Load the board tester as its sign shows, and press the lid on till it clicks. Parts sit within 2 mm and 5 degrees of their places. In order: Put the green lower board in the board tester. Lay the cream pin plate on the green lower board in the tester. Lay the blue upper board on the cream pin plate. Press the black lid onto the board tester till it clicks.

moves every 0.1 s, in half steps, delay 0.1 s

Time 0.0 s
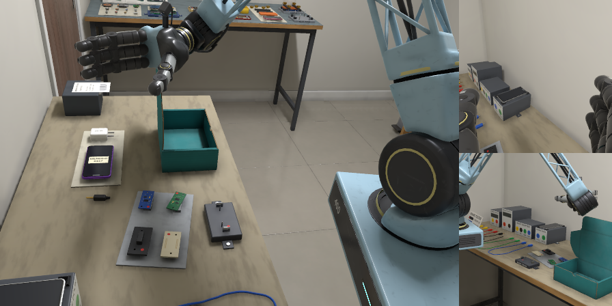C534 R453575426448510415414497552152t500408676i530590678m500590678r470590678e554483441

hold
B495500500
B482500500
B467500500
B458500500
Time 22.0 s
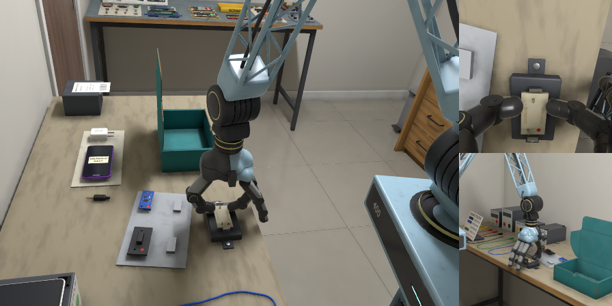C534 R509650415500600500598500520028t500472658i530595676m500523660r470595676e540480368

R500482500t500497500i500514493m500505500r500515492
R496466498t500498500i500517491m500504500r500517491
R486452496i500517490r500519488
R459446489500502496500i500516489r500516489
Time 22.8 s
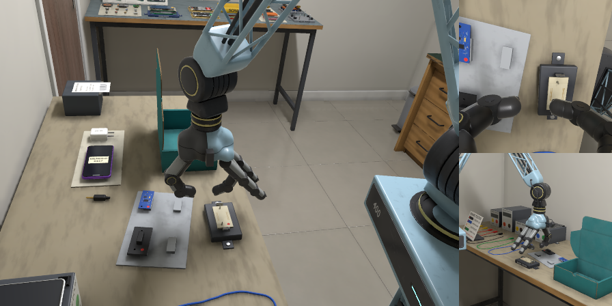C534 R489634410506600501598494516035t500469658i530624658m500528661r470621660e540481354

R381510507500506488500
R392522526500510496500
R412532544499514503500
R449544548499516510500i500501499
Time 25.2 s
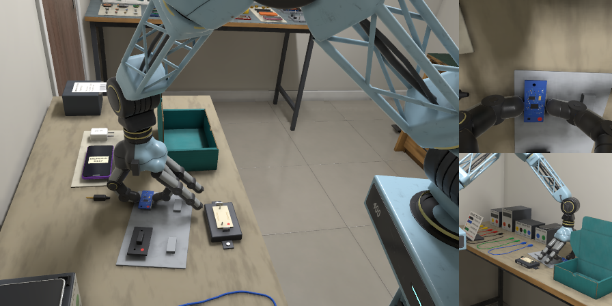C534 R464653423507600500600493501025t500474658i530624657m500523660r470624657e514505360

Rm500495500
Rt500500499i500499500m500498499
Rt500501498i500496503m500495497r500496503
Ri500493506r500493506
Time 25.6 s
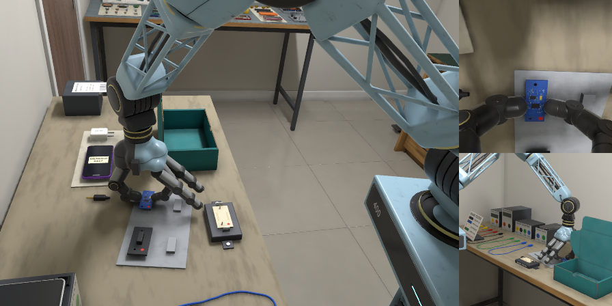C534 R464653423507600500600493501020t500477658i530624658m500521661r470624657e514505360

R500494500t500502499m500494498r500492506
R500486500i500493505r500492506
R500470496502500499500i500492506r500492506
R500454488502496496500i500492505r500494504
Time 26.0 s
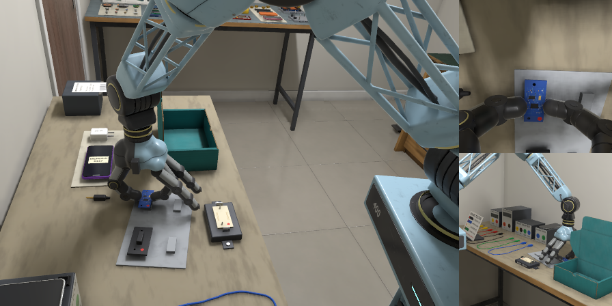C534 R464651423507600500600493501019t500477658i530616664m500519660r470615665e516503359

R507438468504486491500i500494504r500495504
R522436450505478485500
R559446447505480493500
R597462459502488503500
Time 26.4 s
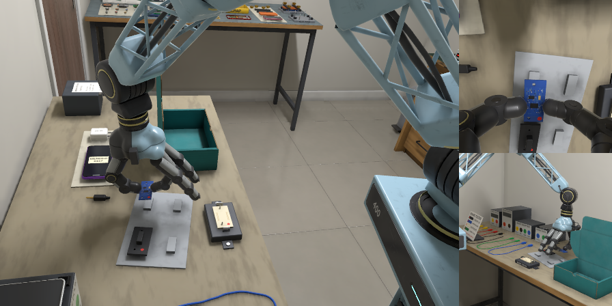C534 R467638415513599504598487512019t500477658i530609669m500519660r470609669e526495350

R620476476497492511500
R624490483495494512500
R621506489494494510500i500499501r500501499
R615518495495496507500
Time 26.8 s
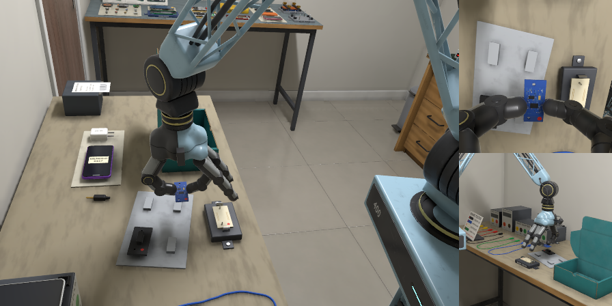C534 R495635409503600502598496518019t500477658i530609669m500519660r470609669e546478354

R591536500496496505500
R561546501497498502500r500499500
R531542501498500501500
R512530500
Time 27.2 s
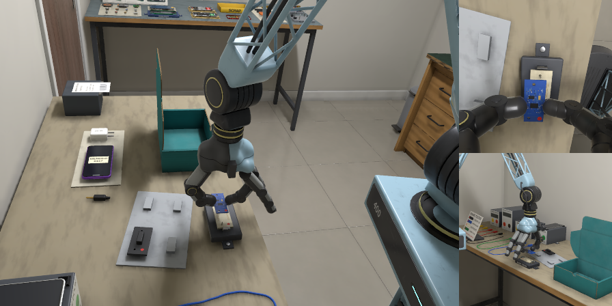C534 R510643410500600500598500520019t500477658i530608670m500519660r470608669e548475363

R504516500
hold
hold
hold
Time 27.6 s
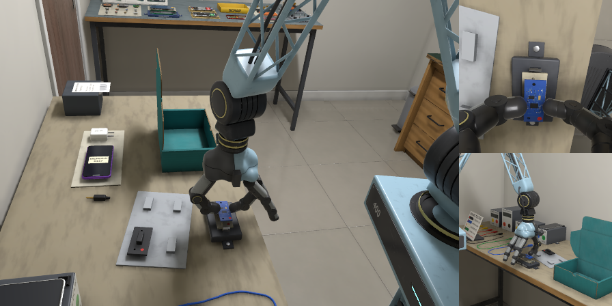C534 R510646409500600500598500520019t500477658i530608670m500519660r470608669e546476364

R498502501
R498504501
R498508501
R500512500
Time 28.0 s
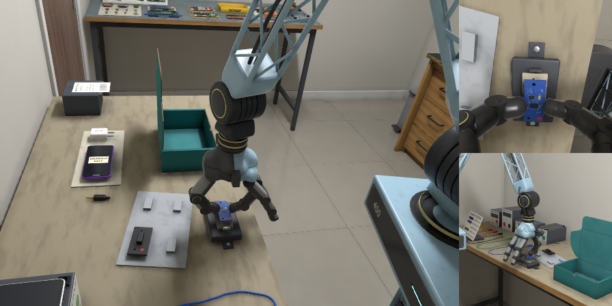C534 R510646410500600500598500520019t500477658i530608670m500519660r470608669e545477364

R500514500
R500512500
R500510500
R500508500
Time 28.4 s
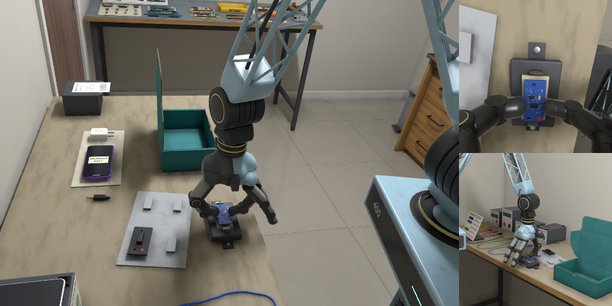C534 R510649410500600500598500520019t500477658i530608670m500519660r470608669e543478365

hold
hold
hold
hold
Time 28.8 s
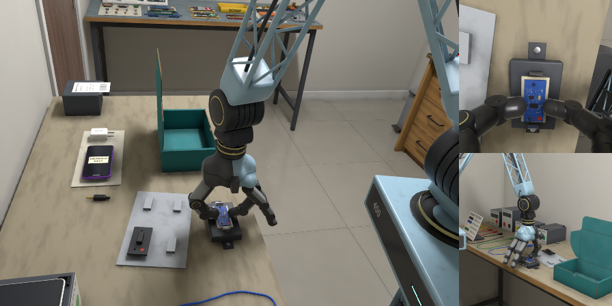C534 R510650410500600500598500520019t500477658i530608670m500519660r470608669e542479365

Rm500496498
Rt500501500m500499500
R500498500t500499500m500501500
hold
Rt500498500m500502500
Rt500498500
Rt500496500i500506496m500504500r500506496
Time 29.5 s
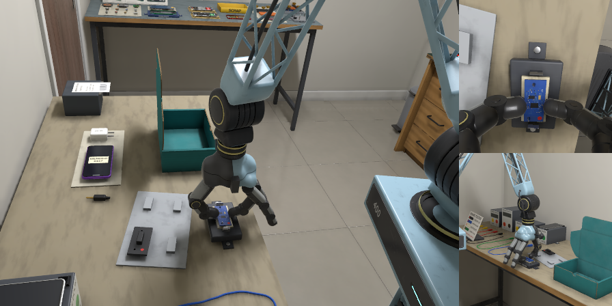C534 R510649410500600500598500520022t500476658i530608670m500521660r470608669e542478365

Rt500498500i500511492m500504500r500511493
Ri500513491r500511492
Ri500510492r500510493
Ri500506495r500506495
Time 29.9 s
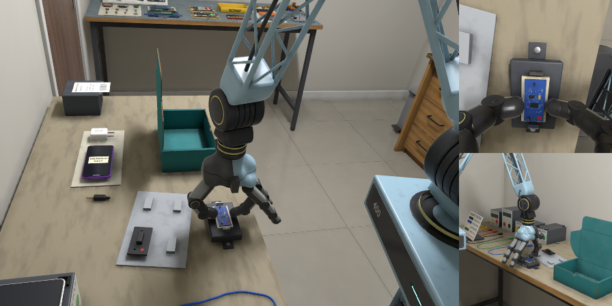C534 R510649410500600500598500520028t500473658i530620661m500525660r470620661e542478365

R500498500i500504497r500505496
R500496500
R500488500
R500478500
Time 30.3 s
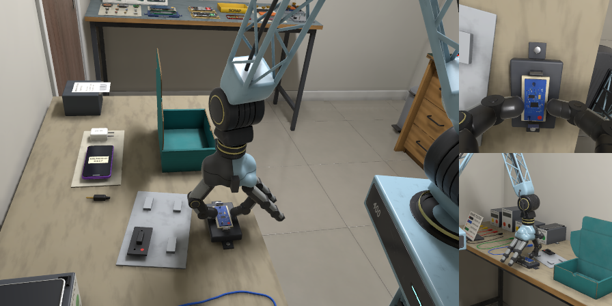C534 R510649410500600500598500520028t500473658i530624657m500525660r470625657e543478365

R494458497
R481442491500502500500
R449436477499508503500
R415444462499512503500
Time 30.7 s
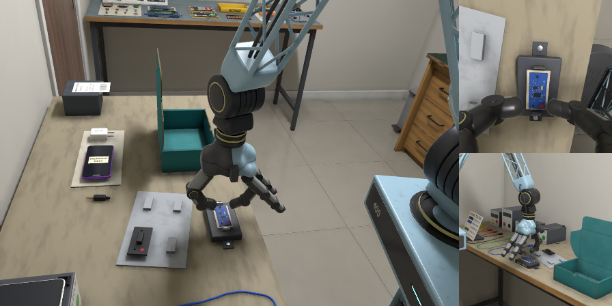C534 R507639408500600500598500519028t500473658i530624657m500525660r470625657e552474359

R393464452501514502500
R383484446500514500500
R380508445500514500500
R386528451499514498500e430556460
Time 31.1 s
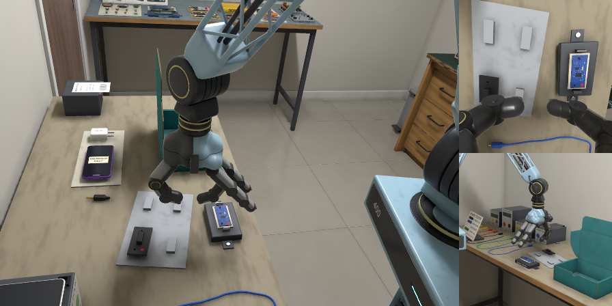C534 R481633397499600501600501507028t500473658i530624657m500525660r470625657e545480347

R410548460499512498500
R439560475498508501500
R469552486498504501500
R488536495
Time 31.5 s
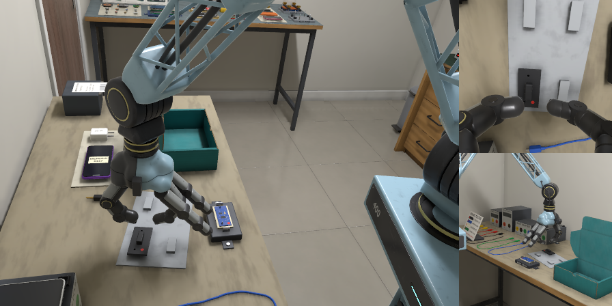C534 R467642390501600500600499501028t500473658i530624657m500525660r470625657e531492342

R498518501
hold
hold
hold
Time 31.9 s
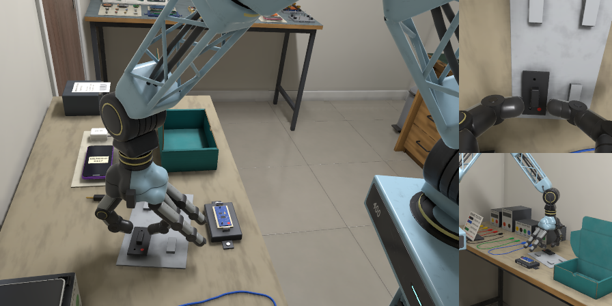C534 R466646390500600500600500500028t500473658i530624657m500525660r470625657e530493342

R500506500m500499500
R500512500t500502499i500499501m500496498r500499501
R499518498t500501500i500500499m500498500r500500499
R500522500m500499500r500500499
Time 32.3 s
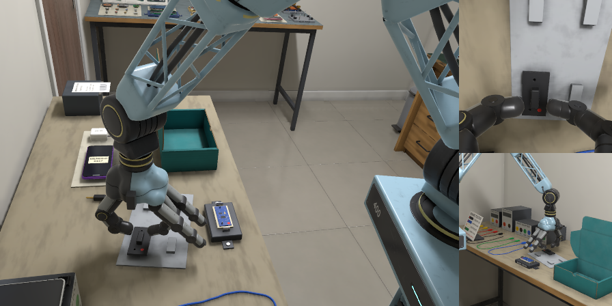C534 R466647390500600500600500500026t500474658i530624658m500523660r470624657e529494343

R500518500t500502499i500498502m500497499r500499501
R500512500t500502500i500501499m500499500r500503497
R500506500i500500501m500497499r500503497
Ri500500499m500501501r500503497
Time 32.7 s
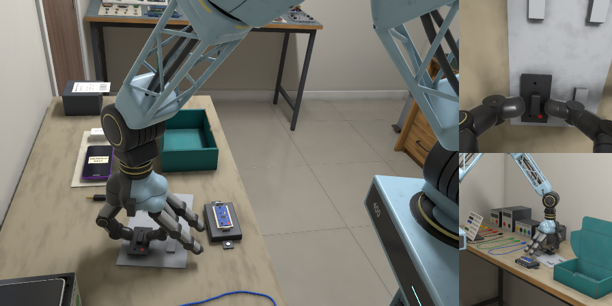C534 R466651390500600500600500501022t500476658i530622659m500521659r470621660e527495343

Ri500503497r500505496
Ri500502498r500505496
Rt500501500m500498500
Rt500505500m500495500
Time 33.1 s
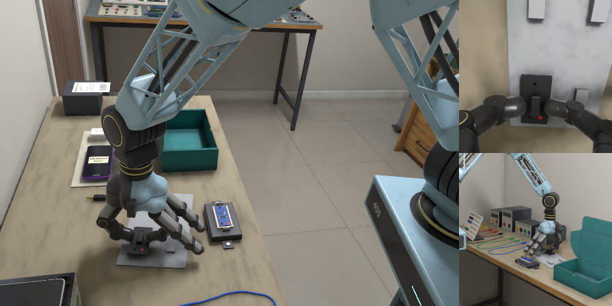C534 R466651390500600500600500501022t500476658i530625657m500522660r470624657e527496343

hold
Rt500505500m500495500
Rt500504500m500495500
Rt500503500m500495500
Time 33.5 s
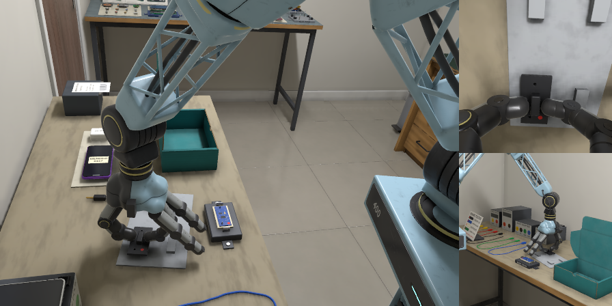C534 R466651390500600500600500501012t500481658i530625657m500516660r470623658e527495343

Rt500504500m500495500
Rt500500499i500499501m500497498r500501499
Rt500502497i500493506m500494496r500497502
Rt500504496m500491494r500493506
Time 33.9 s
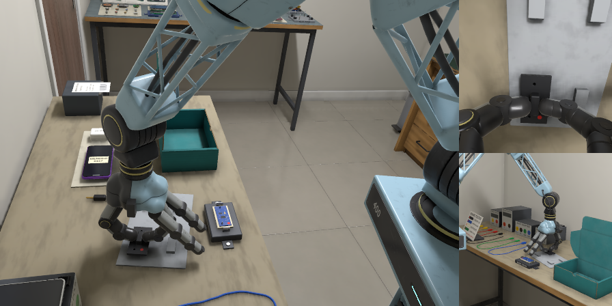C534 R466651390500600500600500501008t500482658i530623658m500513660r470622660e527495343

Ri500492506m500492495r500491507
R500494500t500506498i500492506m500491496r500493505
R500486500i500492506r500494504
R503470501i500492505r500493504
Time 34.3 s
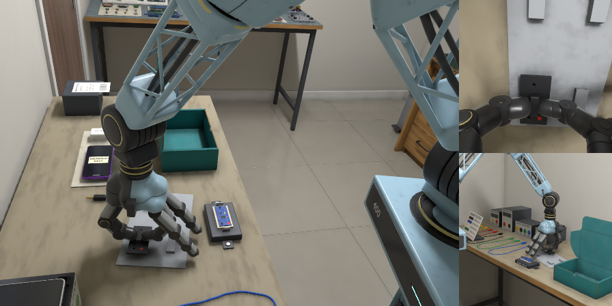C534 R466650390500600500600500501007t500482657i530613666m500513659r470611668e528495343

R509456504i500492505r500493504
R526444513501496502500i500492505r500493504
R548438523501494502500i500492505r500492504
R574444535501490502500i500492505
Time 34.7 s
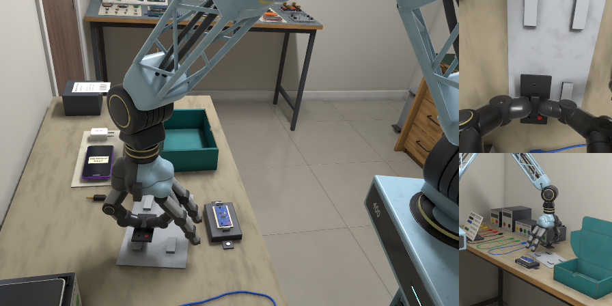C534 R472639393499600500600501503007t500483658i530603672m500513660r470602673e537486344

R594458542501488502500i500494503r500494503
R604474548501486502500r500495502
R605488549500486500500
R603506549500486496500i500498501
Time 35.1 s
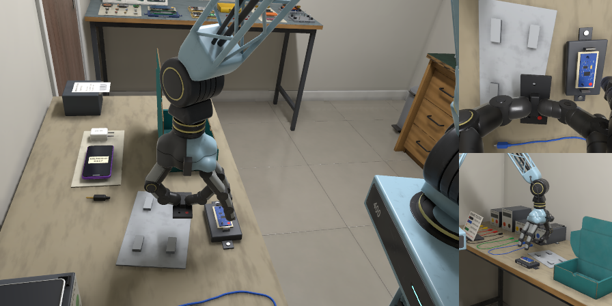C534 R493632402497600500599503513007t500483658i530597675m500513660r470595676e551474354

R595522544500488496500
R572540532500492496500
R545550522500494496500
R520546511
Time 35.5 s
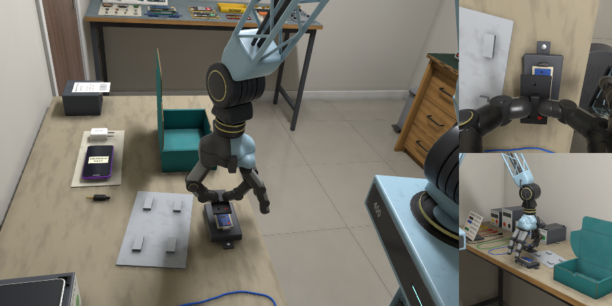C534 R509640410499600499598501520007t500483658i530596676m500513660r470595676e551474363

R506530503
R503514501
hold
hold
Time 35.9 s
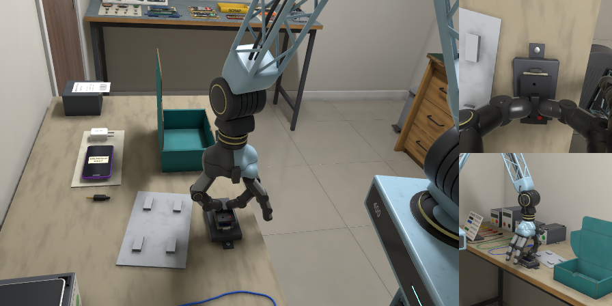C534 R510644410500600500598500520007t500483658i530596676m500513660r470595676e547476364

hold
R500502500
R499506498
R499512498
R500514500
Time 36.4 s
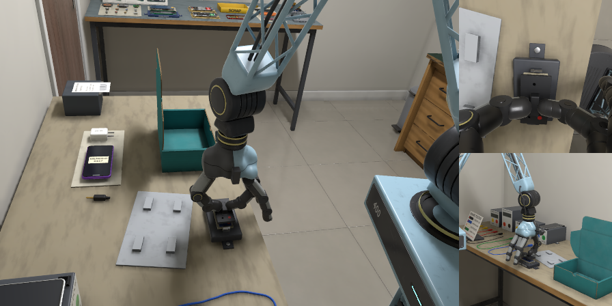C534 R509645410500600500598500520007t500483658i530596676m500513660r470595676e546476364

R501512502
R500510500
R500512500
R500514500
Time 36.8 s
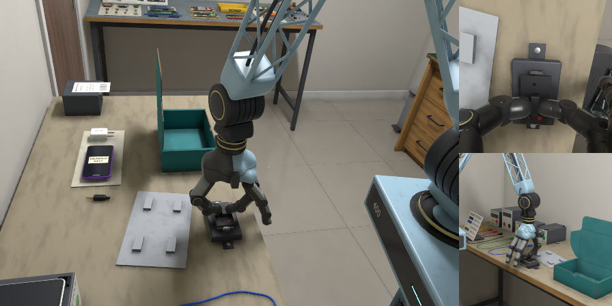C534 R510648410500600500598500520007t500483657i530596676m500513659r470595676e544477365

R500520500
R500524500
R500526500
R500530500
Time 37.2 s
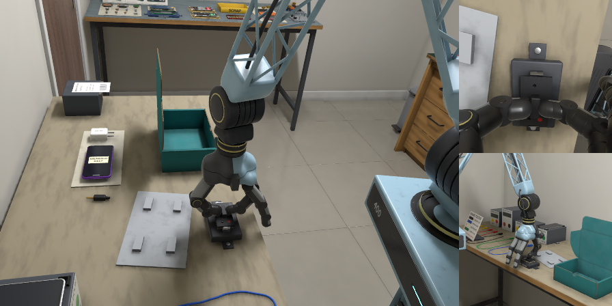C534 R510649410500600500598500520007t500483655i530596676m500513657r470595676e543478366

hold
hold
R500520500
R500512500
R500504500
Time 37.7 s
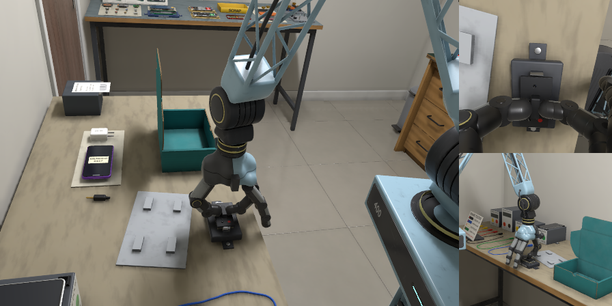C534 R510649410500600500598500520007t500483655i530596676m500513657r470595676e543478366

R500496500
R500492500
R501490502
hold
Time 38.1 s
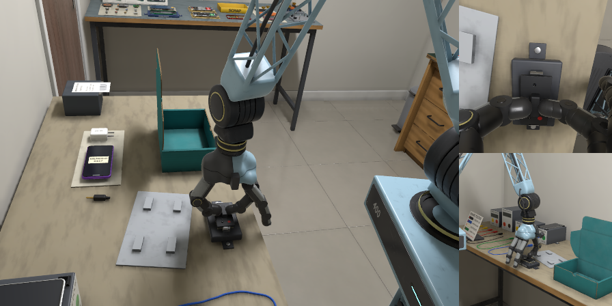C534 R510647410500600500598500520007t500483658i530596676m500513660r470595676e545477365

Rt500507496i500499500m500489494
R500496500
hold
Rt500505497m500492495
Rt500502499m500497498
R500494500t500499500m500501500
hold
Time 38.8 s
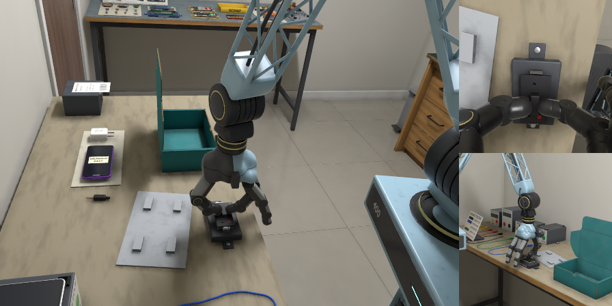C534 R510647410500600500598500520008t500483658i530594676m500514661r470595676e545477365

R500494500t500499500
R500492500t500498500m500501500
R500482500t500496500m500503500
R500464500t500493500i500510495m500508500r500510495
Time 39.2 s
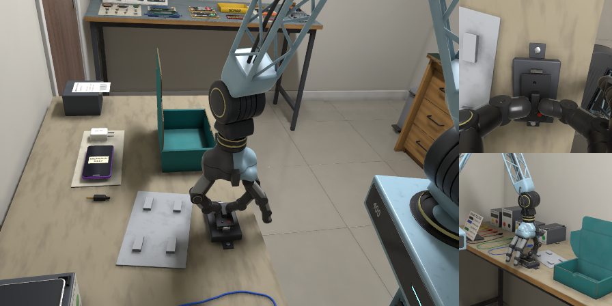C534 R510645410500600500598500520010t500481658i530594676m500514661r470595676e547476364

R500446500t500491500i500519489m500510499r500517491
R500424500501500502500t500489501i500520488m500511499r500517490
R500408500502500503500t500489501i500518488m500511500r500516489
R502408499502500508500t500489501i500512491m500511500r500513490
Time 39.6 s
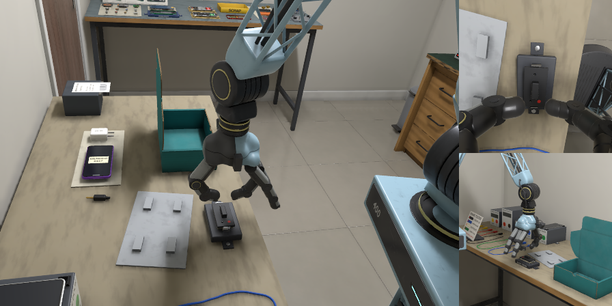C534 R509631410499600500598501520031t500471658i530613666m500525660r470611667e562468361

R503422501504500511500t500493500i500508493r500510493
R501446502504500511500i500505496r500506495
R500466500505500509500r500503497
R499486498t500499500
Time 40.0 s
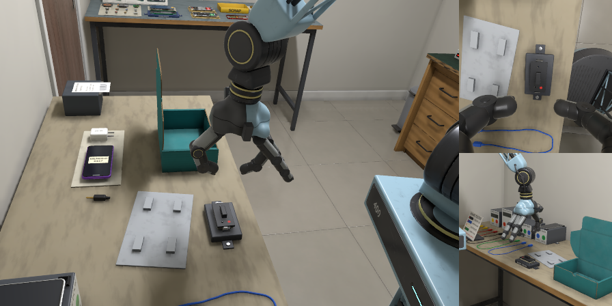C534 R510617410491600503598508520048t500464658i530624657m500534660r470623658e581462364

hold
R498500501
hold
hold
